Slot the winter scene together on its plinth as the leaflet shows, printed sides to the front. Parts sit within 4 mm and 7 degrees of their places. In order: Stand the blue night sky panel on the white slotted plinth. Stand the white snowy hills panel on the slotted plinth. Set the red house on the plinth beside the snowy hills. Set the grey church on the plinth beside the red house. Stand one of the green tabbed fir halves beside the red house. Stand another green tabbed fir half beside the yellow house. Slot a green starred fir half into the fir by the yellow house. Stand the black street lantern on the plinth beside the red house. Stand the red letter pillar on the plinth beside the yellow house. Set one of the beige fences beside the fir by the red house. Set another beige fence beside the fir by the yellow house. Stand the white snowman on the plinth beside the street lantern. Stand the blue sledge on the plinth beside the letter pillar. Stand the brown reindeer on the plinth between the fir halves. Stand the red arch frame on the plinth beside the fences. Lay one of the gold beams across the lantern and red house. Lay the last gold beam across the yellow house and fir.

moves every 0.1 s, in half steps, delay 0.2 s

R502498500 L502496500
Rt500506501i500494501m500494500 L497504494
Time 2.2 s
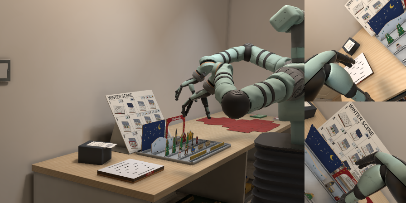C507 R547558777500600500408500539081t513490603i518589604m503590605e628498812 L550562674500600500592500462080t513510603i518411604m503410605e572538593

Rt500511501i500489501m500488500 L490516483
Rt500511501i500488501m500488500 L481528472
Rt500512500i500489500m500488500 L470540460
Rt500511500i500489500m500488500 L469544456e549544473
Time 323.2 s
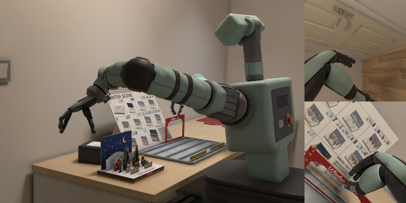C507 R538581810495600503416494554013t513527605i518552605m503552605e611556748 L446564586504593463598503520080t513510603i518411604m503410605e495514537

hold
R496500498500500498500
R490502497
R492504497500498500500
R498506498
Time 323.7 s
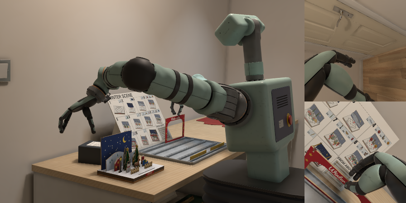C507 R537581810496600503416495553013t513527605i518552605m503552605e610555748 L446563586504593463598503520080t513510603i518411604m503410605e495514537

R502508498500500500500
R502512498
R502514498
R502514498
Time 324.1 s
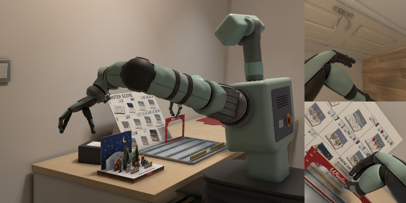C507 R536584810496600503415495553013t513527605i518552605m503552605e609557748 L446564586504593463598503520080t513510603i518411604m503410605e495514537

hold
R502500498
hold
hold
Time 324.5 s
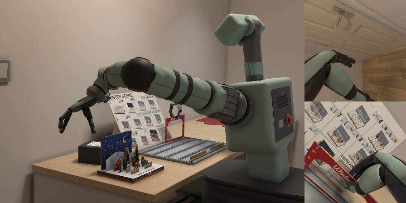C507 R536587810496600503415495553013t513527605i518552605m503552605e609558747 L446564586505593463598503520080t513510603i518411604m503410605e495514537

Rt500503500i500497500m500497500
Rt500505500i500495500m500495500
Rt500505500i500495500m500495500
Rt500505500i500495500m500494500
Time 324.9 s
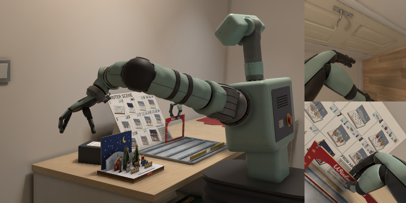C507 R536587810496600503415495553009t513529605i518550605m503550606e609558747 L446564586504593463598503520080t513510603i518411604m503410605e495514537

Rt500505500i500495500m500494500
Rt500505500i500494500
Rt500504499i500498499m500499499
Rt501509496i499496497m500498497
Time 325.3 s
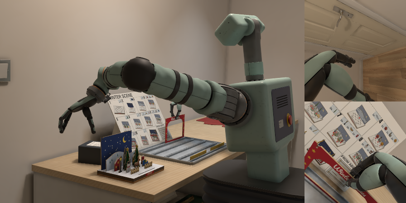C507 R536587810496600503415495553000t513532605i518545606m503545606e609558747 L446564586504593463598503520080t513510603i518411604m503410605e495514537

Rt501514494i499493496m500496497
hold
Ri499492497m501494498
hold
hold
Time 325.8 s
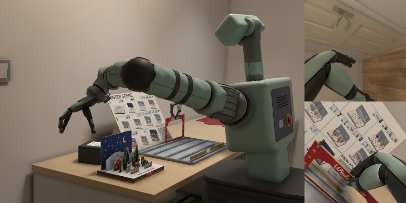C507 R536587810496600503415495553000t513534604i518545605m504545606e609558747 L446564586504593463598503520080t513510603i518411604m503410605e495514537

Rt502512495
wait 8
R502488496
R502480496
R500472498
R500468498
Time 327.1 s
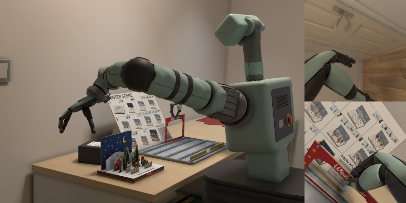C507 R536586810496600503415495553000t513534604i517544605m504545606e610557748 L446564586505593463598503520080t513510603i518411604m503410605e495514537

R502478496
hold
R502496498
hold
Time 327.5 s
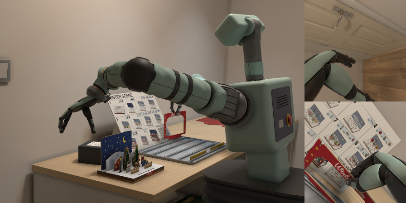C507 R536581810496600503415495553000t514534604i517545605m504544605e609555748 L446564586504593463598503520080t513510603i518411604m503410605e495514537

R500494498
R500486498
R502480496
R502484496
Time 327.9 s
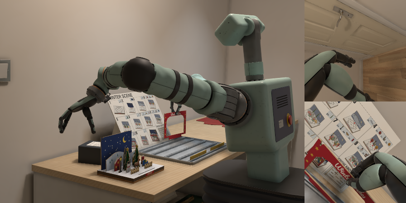C507 R536581810496600503415495553000t514534604i517545605m504544605e609555748 L446564586504593463598503520080t513510603i518411604m503410605e495514537

R502492498
hold
hold
hold
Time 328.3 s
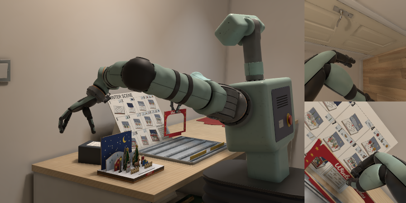C507 R536579810496600503415495553000t514534604i517545605m504544605e609554748 L446564586504593463598503520080t513510603i518411604m503410605e495514537

B495507500
B486519500
B477530499
B471537499
B468541499
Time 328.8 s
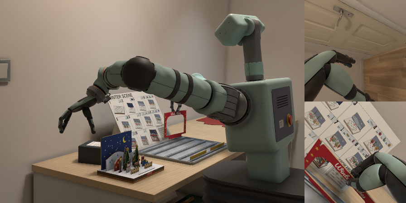C507 R536581808496600502415496553000t514534604i517545605m504544605e609554744 L446563584505593462598503520080t513510603i518411604m503410605e495514532

B469540499
B475533500
B483523500
B492511500
